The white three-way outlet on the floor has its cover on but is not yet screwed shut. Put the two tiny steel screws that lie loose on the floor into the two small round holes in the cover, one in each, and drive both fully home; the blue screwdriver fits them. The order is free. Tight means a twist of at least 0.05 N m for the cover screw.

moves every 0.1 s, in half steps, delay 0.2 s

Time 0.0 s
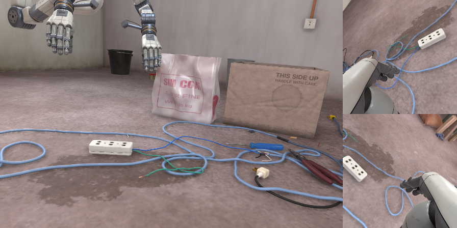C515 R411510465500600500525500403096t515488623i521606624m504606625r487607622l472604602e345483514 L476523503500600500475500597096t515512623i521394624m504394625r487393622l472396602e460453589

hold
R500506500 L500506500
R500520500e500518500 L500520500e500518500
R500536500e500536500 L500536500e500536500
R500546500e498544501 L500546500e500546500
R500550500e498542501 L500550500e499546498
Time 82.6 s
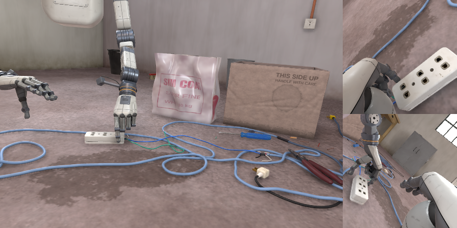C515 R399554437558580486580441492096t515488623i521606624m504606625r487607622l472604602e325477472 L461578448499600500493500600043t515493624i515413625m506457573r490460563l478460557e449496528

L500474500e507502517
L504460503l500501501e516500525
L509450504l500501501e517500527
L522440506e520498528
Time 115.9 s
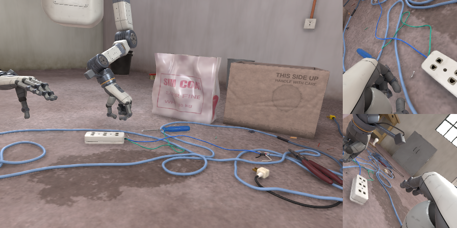C515 R399554437558580486580441492096t515488623i521606624m504606625r487607622l472604602e325477472 L455572467492600500401492511002t517467605i519442606m506457573r490460565l479461559e448497533

L518502479497476495500
L518502479497474495500
L518504479496474493500
L514520481496478493500
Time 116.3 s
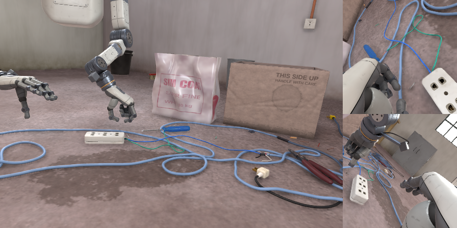C515 R399554437558580486580441492096t515488623i521606624m504606625r487607622l472604602e325477472 L459572462496600496400496492007t517469606i518437608m506457574r490460566l478461560e444496525

L509542488498488496500
L504542495499494498500
L502524499
hold
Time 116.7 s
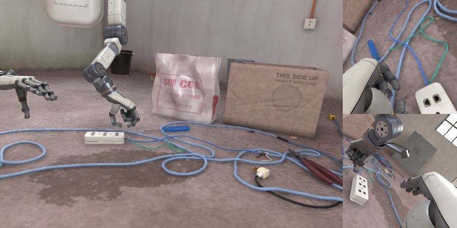C515 R399554437558580486580441492096t515488623i521606624m504606625r487607622l472604602e325477472 L462577458501600493403500477007t517469606i518437608m506457574r490460566l478461560e441493514

hold
hold
L504506507
L506514511
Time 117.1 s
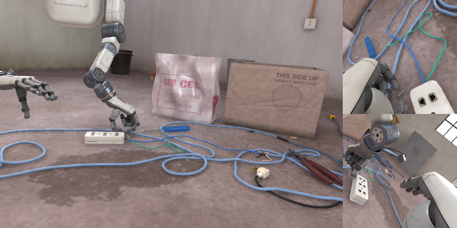C515 R399554437558580486580441492096t515488623i521606624m504606625r487607622l472604602e325477472 L462580458502600493403500476007t517469606i518437608m506457574r490460566l478461560e439492510

L509518511
L508516510
L508516510
L508516510
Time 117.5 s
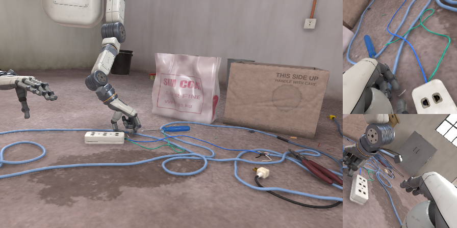C515 R399554437558580486580441492096t515488623i521606624m504606625r487607622l472604602e325477472 L464583460502600493403500476007t517469606i518437608m506457574r490460566l478461560e440492510

L503510505
L501504502
hold
hold
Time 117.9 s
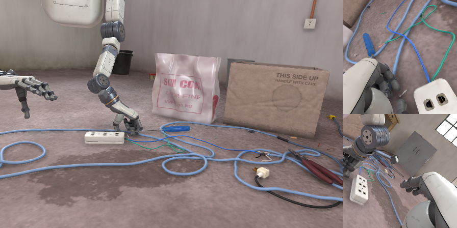C515 R399554437558580486580441492096t515488623i521606624m504606625r487607622l472604602e325477472 L465585461502600493403500476007t517469606i518438607m506457574r490460566l478461560e440491508

Lt500495500i500504501
hold
Li500505500
Li501505500
Li501505500
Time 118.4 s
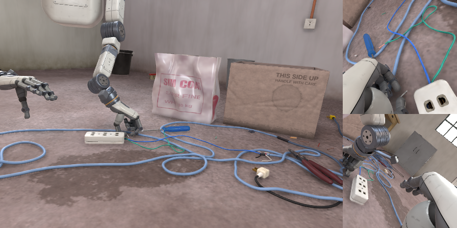C515 R399554437558580486580441492096t515488623i521606624m504606625r487607622l472604602e325477472 L465585461503600493403501476001t517465606i518440608m506457574r490460566l478461560e439491508

Lt500499500i500505500
Lt500503500i500505500
Li500505500
Li501505500
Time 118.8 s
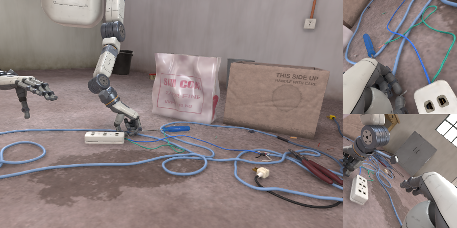C515 R399554437558580486580441492096t515488623i521606624m504606625r487607622l472604602e325477472 L465585461502600493403501476000t517463606i519445608m506457574r490460566l478461560e440491508

Lt500498499i500501499
Lt501495498i501502498m500500497r500500497l501500497
L496502502t501494498i500502498
Lm500500497r500500497
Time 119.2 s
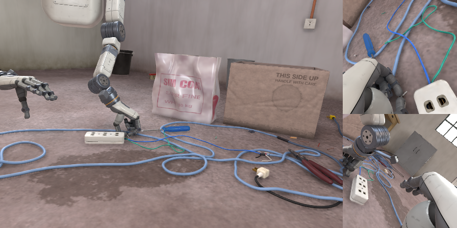C515 R399554437558580486580441492096t515488623i521606624m504606625r487607622l472604602e325477472 L465585461502600493403500476000t517465606i519448607m506457574r490460566l478461560e440491508

Lt500497500m500500497r500500497l501500497
Lm500500497
Lm500500497r500500497
Lm500500497r500499497l500499498
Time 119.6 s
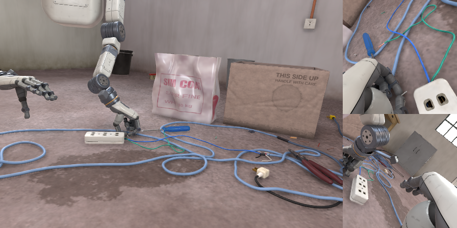C515 R399554437558580486580441492096t515488623i521606624m504606625r487607622l472604602e325477472 L465585461502600493403500476000t518463606i519448607m507457570r490460562l479461556e440491508

hold
Lm500500497l500499498
hold
Lt500498499m500499498r500499499l500499499
hold
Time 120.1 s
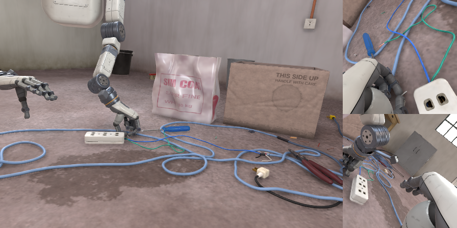C515 R399554437558580486580441492096t515488623i521606624m504606625r487607622l472604602e325477472 L465585461502600493403500476000t517463606i519448607m507457565r490460559l479459553e440491508

hold
hold
L500496500
L500490500r500499499
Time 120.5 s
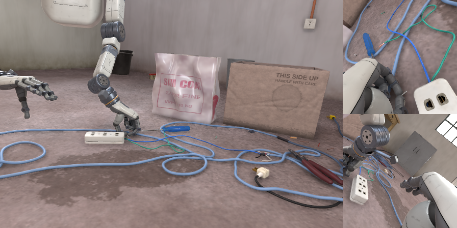C515 R399554437558580486580441492096t515488623i521606624m504606625r487607622l472604602e325477472 L465585461502600493403500476000t517463606i519448607m507456564r490459558l478459552e440491508

L500484500
L501482502
L500482500
L500482500
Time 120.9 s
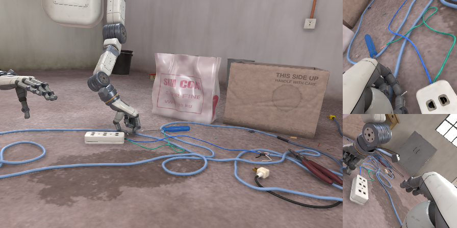C515 R399554437558580486580441492096t515488623i521606624m504606625r487607622l472604602e325477472 L465583461502600493403500476000t517463606i519448607m507456564r490458557l478459552e440492511

L500482500
L500482500
L500488500
hold
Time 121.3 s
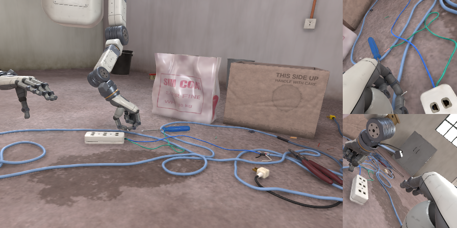C515 R399554437558580486580441492096t515488623i521606624m504606625r487607622l472604602e325477472 L465579461502600493403500476000t517463606i519448607m507456564r490458557l478459552e442494516

Lt500497499i501504498
hold
hold
hold
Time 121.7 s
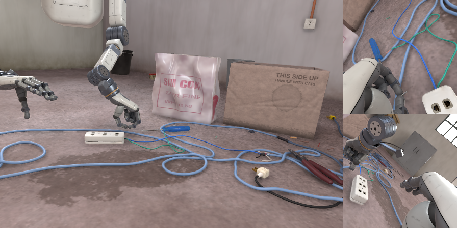C515 R399554437558580486580441492096t515488623i521606624m504606625r487607622l472604602e325477472 L465578461502600493403500476000t517463606i519448607m507456564r490458557l478459552e442494517

L499488498500516500500
L495476496500530500500
L496472497500536500500
L495474496500536500500e531504540
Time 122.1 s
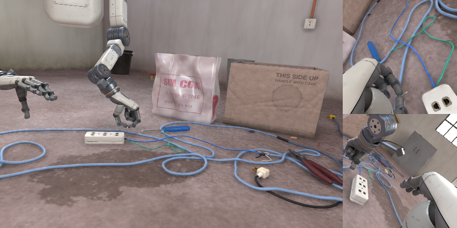C515 R399554437558580486580441492096t515488623i521606624m504606625r487607622l472604602e325477472 L465576461501600493401500484000t517463606i520448608m507456564r490458557l478459552e443495519

L494482494504536498500
L493488492504536495500
L494494489505534493500
L494498489507534492500
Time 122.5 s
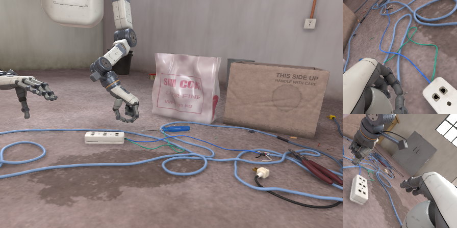C515 R399554437558580486580441492096t515488623i521606624m504606625r487607622l472604602e325477472 L464571460501600494401501511000t517463606i520448608m507456564r490458557l478459552e448496527

L494500489508534489500
L494500489508534489500
L494500489507532492500
L494500489506534490500
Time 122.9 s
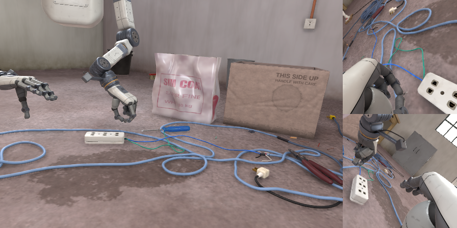C515 R399554437558580486580441492096t515488623i521606624m504606625r487607622l472604602e325477472 L463571458507600499407507536000t517463606i520448608m507456564r490458557l478459552e451496528

L494500489506534490500
L493500488509534491500
L494500489509532491500
L494502489508532489500
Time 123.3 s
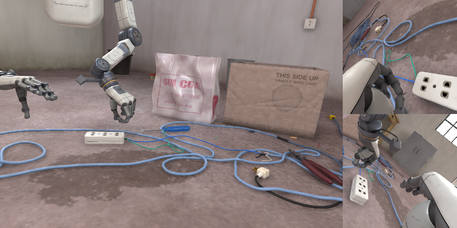C515 R399554437558580486580441492096t515488623i521606624m504606625r487607622l472604602e325477472 L462571456514599501420511559000t517463606i520448608m507456564r490458557l478459552e454495529

L492502490506534490500
L495502491507534492500e521492497
L494500489507534492500e522492495
L494500489506534490500e518494495
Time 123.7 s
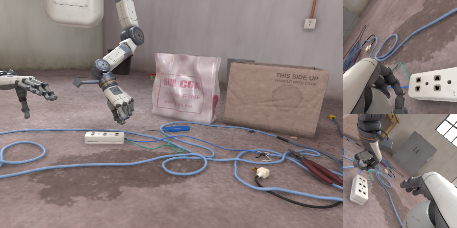C515 R399554437558580486580441492096t515488623i521606624m504606625r487607622l472604602e325477472 L461571453522597502438512578000t517463606i520448608m507456564r490458557l478459552e456494528

L493502492508534489500
L494500489509534491500
L494500489509532491500
L492500490508534489500
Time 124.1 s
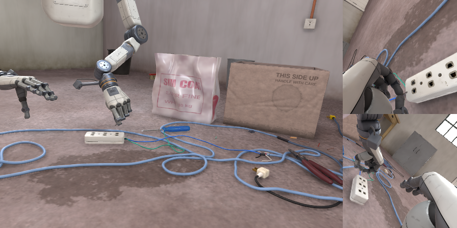C515 R399554437558580486580441492096t515488623i521606624m504606625r487607622l472604602e325477472 L459571451530595501461511591000t517463606i520448608m507456564r490458557l478459552e460493527

L493502492506534490500
L495502491507532492500
L495502491507532492500
L495502491509534491500
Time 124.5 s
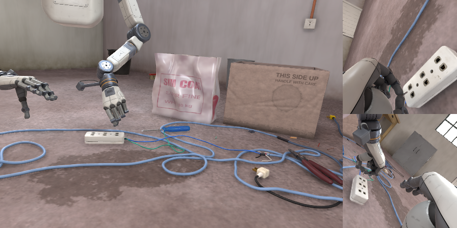C515 R399554437558580486580441492096t515488623i521606624m504606625r487607622l472604602e325477472 L459571449538593498486508599000t517463606i520448608m507456564r490458557l478459552e463491526

L495500491509534491500
L493500492506534490500
L495500491506534490500
L495502491509534491500
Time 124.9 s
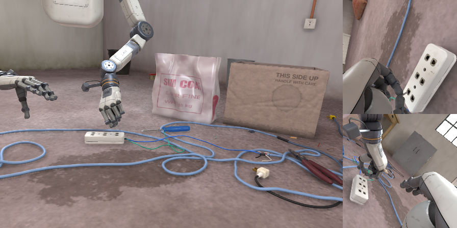C515 R399554437558580486580441492096t515488623i521606624m504606625r487607622l472604602e325477472 L458571447543590493512502599000t517463606i520448608m507456564r490458557l478459552e466489524

L495502491509532491500t500498500i500504497
L494502494507530492500
L497500495504520495500
hold
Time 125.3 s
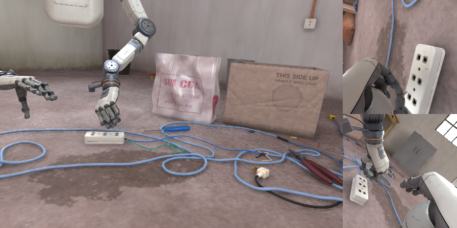C515 R399554437558580486580441492096t515488623i521606624m504606625r487607622l472604602e325477472 L457571445547587487536495593000t517463606i519448608m507456564r490458557l478459552e469487521

hold
hold
L498500501495508491500e499502503
L496502500488518482500
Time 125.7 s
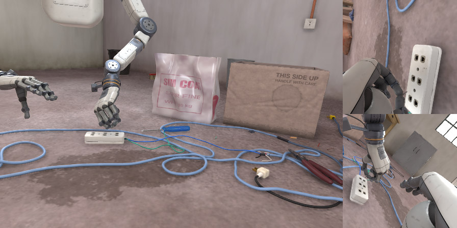C515 R399554437558580486580441492096t515488623i521606624m504606625r487607622l472604602e325477472 L456571444548587485542493591000t517463606i519448608m507456564r490458557l478459552e470486520

L494504501487522480500
L494504501487524480500
L496502500486524478500
L496504502486522478500
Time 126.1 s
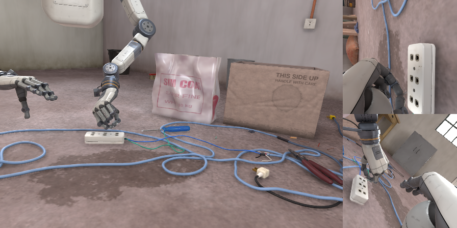C515 R399554437558580486580441492096t515488623i521606624m504606625r487607622l472604602e325477472 L456571444555579472552494585000t517463606i519448608m507456564r490458557l478459552e469487521

L498504501487522477500
L497502499488522479500
L496504500487524480500
L498504501486524478500
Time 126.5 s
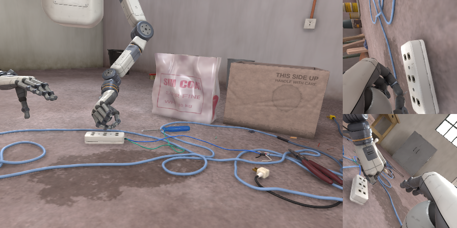C515 R399554437558580486580441492096t515488623i521606624m504606625r487607622l472604602e325477472 L455572443561565455565492576000t517463606i519448608m507456564r490458557l478459552e467489524

L498504501486524478500
L497504499487522480500
L499502498493514488500
hold
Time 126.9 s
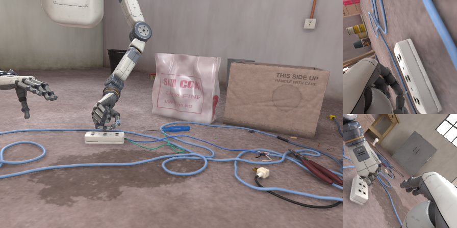C515 R399554437558580486580441492096t515488623i521606624m504606625r487607622l472604602e325477472 L455572443560550438576488564000t517463606i519448608m507456564r490458557l478459552e465490524

L502498499499500498500
hold
hold
hold
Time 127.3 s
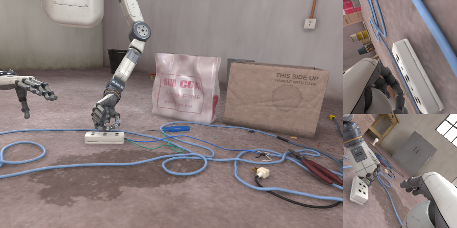C515 R399554437558580486580441492096t515488623i521606624m504606625r487607622l472604602e325477472 L455572442560546435578486561000t517463606i519448608m507456564r490458557l478459552e464490524

L499506503
L499510503
L501510502
L500508500
hold
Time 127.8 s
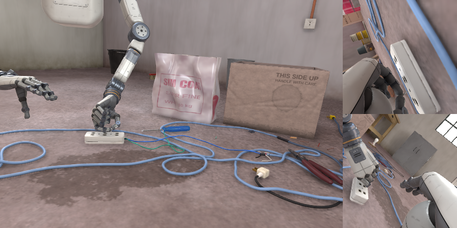C515 R399554437558580486580441492096t515488623i521606624m504606625r487607622l472604602e325477472 L455573443560546435578486562000t517463606i519448608m507456564r490458557l478459552e463491523

L500502500
hold
hold
R502500504484496500500t500505501i500495501m500494500r500494500l500496502
R505500509470490500500t500512501i500488501m500488500r500488500l500491505
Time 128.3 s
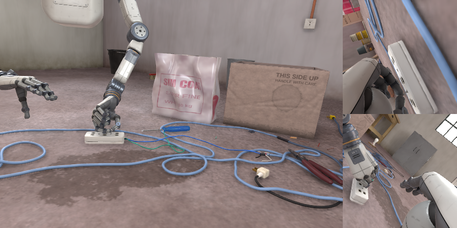C515 R399554437558580486580441492096t515488623i521606624m504606625r487607622l472604602e325477472 L455574443560546435578486562000t517463606i519448608m507456564r490458557l478459552e462491522

R504502511466488500500i500486501m500488500r500488500l500492504
R505500509464490501500t500513500i500488500m500488500r500488500l500494503
R505500509464490501500t500512500i500489500m500488500r500488500l501492503
R503502510466488500500t500513500i500489500m500488500r500488500l501492502
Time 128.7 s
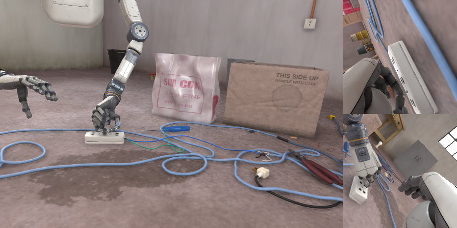C515 R399554438559577476580441506082t515498624i521594626m504596625r488596622l472597606e325479473 L455574443560546435578486561000t517463606i519448608m507456564r490458557l478459552e462491522

R504502511465488499500t500506500i500498500m500499500r500494500l501491502
R505502509465490499500t501519498i500491499m500496499r500495500l500492500
R505502509466490500500t500503500i500497500m500498500
R505502509466490500500t501519497i500488499m500491499
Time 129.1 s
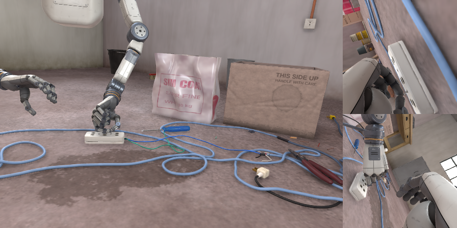C515 R400554439562569461579445529056t515511624i521582626m504584625r488583622l473587609e324480476 L455574443560546435578486561000t517463606i519448608m507456564r490458557l478459552e462491522

R505502509464488501500t499494500i500501500m500497500
R503502510464488501500
R503502510466490500500t499489502
R505504509466490500500t500495501
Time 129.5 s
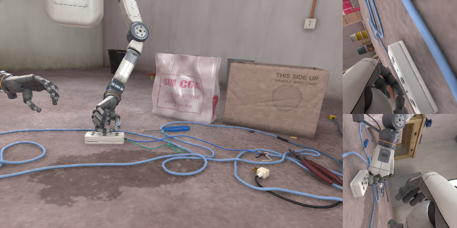C515 R401554441565557450576456548036t516525623i521574625m504578625r488580622l473582609e325482478 L455574443560546435578486561000t517463606i519448608m507456564r490458557l478459552e462491522

R504502507466490500500
R504504507466488500500
R504504507466488500500
R504502507466490500500
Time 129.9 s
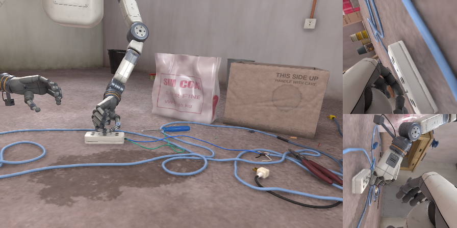C515 R403554442570542442571470564050t515514625i521579625m504579625r488580622l473582609e326484480 L455574443560546435578486561000t517463606i519448608m507456564r490458557l478459552e462491522

R504502507466490500500
R504504507466490500500
R504504507464488501500
R503502505464488501500
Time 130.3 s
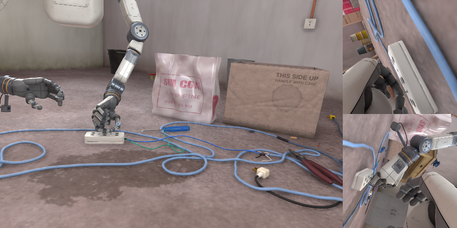C515 R404554444575527439565489575050t515514624i521579625m504579625r488580622l473582609e329486482 L455574443560546435578486561000t517463606i519448608m507456564r490458557l478459552e462491522

R505502504466490500500
R504504507466490500500
R504504507465490499500
R503502505468490499500
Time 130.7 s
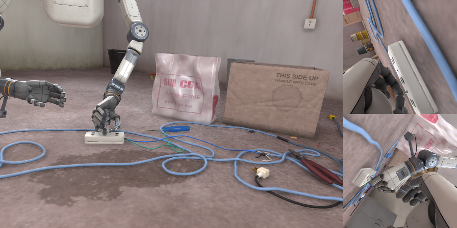C515 R405554445580511441559510581050t515514624i521579625m504579625r488580622l473582609e332487482 L455574443560546435578486561000t517463606i519448608m507456564r490458557l478459552e462491522

R504500503479494500500
R502500499494498501500
R500500500
hold
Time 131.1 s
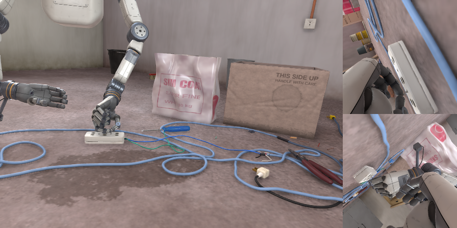C515 R405554446584497445553527580050t515514624i521579625m504579625r488580622l473582609e335489483 L455574443560546435578486561000t517463606i519448608m507456564r490458557l478459552e462491522

R500500500500500500500
hold
R500500500 L502500499
L501500497
L501504497
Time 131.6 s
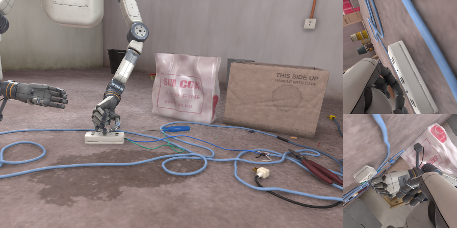C515 R406554446584498446553528580050t515514624i521579625m504579625r488580622l473582609e335489483 L455574443560546435578486562000t517463606i519448608m507456564r490458557l478459552e462491522

L500506500
L499504503
L496500505
L494500506
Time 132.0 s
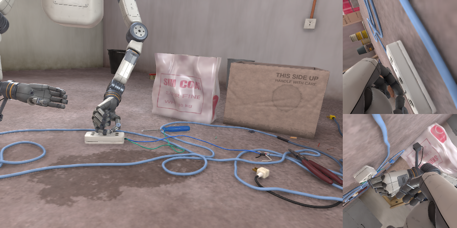C515 R406554446584498446553528580050t515514624i521579625m504579625r488580622l473582609e335489483 L455575443560546435578486562000t517463606i519448608m507456564r490458557l478459552e462491522

L496500505
hold
hold
hold
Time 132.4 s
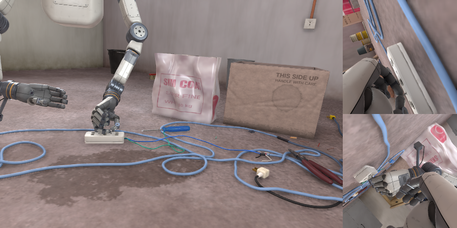C515 R406554446584498446553528580050t515514624i521579625m504579625r488580622l473582609e335489483 L454575443560546435578486561000t517463606i519448608m507456564r490458557l478459552e461491522

L502500499
hold
hold
L499502498
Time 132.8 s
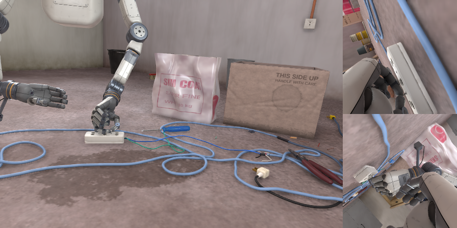C515 R406554446584498446553528580050t515514624i521579625m504579625r488580622l473582609e335489483 L454575443560546435578486562000t517463606i519448608m507456564r490458557l478459552e462491523

hold
hold
L500500500
hold
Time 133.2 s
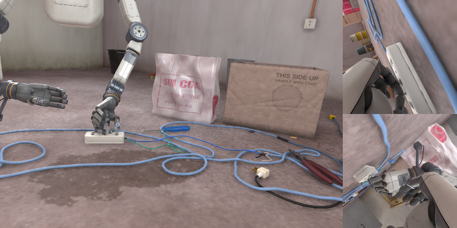C515 R406554446584498446553528580050t515514624i521579625m504579625r488580622l473582609e335489483 L454575443560546435578486562000t517463606i519448608m507456564r490458557l478459552e461491522

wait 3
L500502500
L500504500
hold
Li501505497
hold
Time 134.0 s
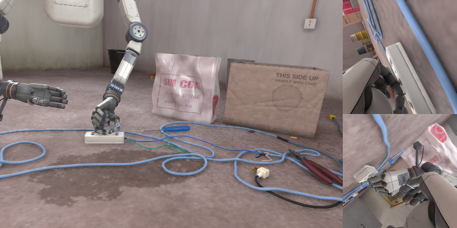C515 R406554446584498446553528580050t515514624i521579625m504579625r488580622l473582609e335489483 L454575443560546435578486562000t517463606i519448607m507456564r490458557l478459552e461491522

hold
hold
L500498500t500497499
L501496502
